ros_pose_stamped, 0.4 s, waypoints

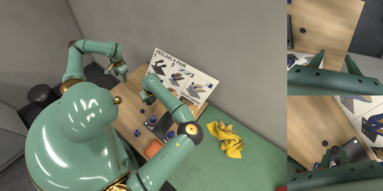R 432 97 901, 0 1 -100, 99 -17 0, 27. L 351 306 980, 1 0 -100, -27 96 0, 66. Base. Camera 200 -222 1622, 27 45 -85, 85 -53 -1
right_pose: {position: {x: 0.4321, y: 0.0975, z: 0.9010}, orientation: {x: -0.763, y: -0.646, z: -0.005, w: 0.003}}
right_gripper: {position: 0.0270}
left_pose: {position: {x: 0.3507, y: 0.3059, z: 0.9799}, orientation: {x: -0.137, y: 0.991, z: 0.001, w: 0.004}}
left_gripper: {position: 0.0662}
base: {forward: 0.0000, left: 0.0000, turn_left: 0.000}

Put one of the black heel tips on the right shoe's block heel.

right_pose: {position: {x: 0.4104, y: 0.0483, z: 0.9633}, orientation: {x: -0.455, y: -0.890, z: -0.002, w: -0.002}}
right_gripper: {position: 0.0170}
left_pose: {position: {x: 0.3507, y: 0.3060, z: 0.9798}, orientation: {x: -0.136, y: 0.991, z: 0.001, w: 0.004}}
base: {forward: -0.0001, left: 0.0001, turn_left: 0.000}
